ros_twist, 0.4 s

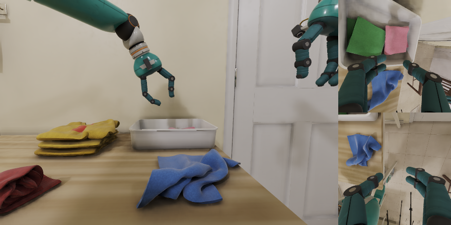R 491 -303 997, 0 20 -98, 18 -96 -19, 50, tips 0 -34 146, 12 33 147, -12 33 147. L 683 19 952, 21 -45 -87, 13 -87 48, 36, tips 0 27 146, 12 -26 147, -12 -26 146. Base. Head 0 6. Camera 185 0 950, 99 0 -10, 0 -100 0

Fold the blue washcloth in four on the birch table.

right_twist: {linear: {x: 0.000, y: 0.000, z: 0.000}, angular: {x: 0.00, y: 0.00, z: 0.00}}
right_gripper: {position: 0.050}
right_thumb: {thumb_x: 0.000, thumb_y: 0.000, thumb_z: 0.000}
right_index: {index_x: 0.000, index_y: 0.000, index_z: 0.000}
right_middle: {middle_x: 0.000, middle_y: 0.000, middle_z: 0.000}
left_twist: {linear: {x: -0.027, y: -0.002, z: 0.000}, angular: {x: 0.13, y: -0.06, z: -0.25}}
left_gripper: {position: 0.040}
left_thumb: {thumb_x: 0.000, thumb_y: 0.007, thumb_z: 0.000}
left_index: {index_x: 0.000, index_y: -0.007, index_z: 0.000}
left_middle: {middle_x: 0.000, middle_y: -0.003, middle_z: 0.000}
cmd_vel: {linear: {x: 0.000, y: 0.000}, angular: {z: 0.000}}
head: {pan: 0.00, tilt: 0.00}
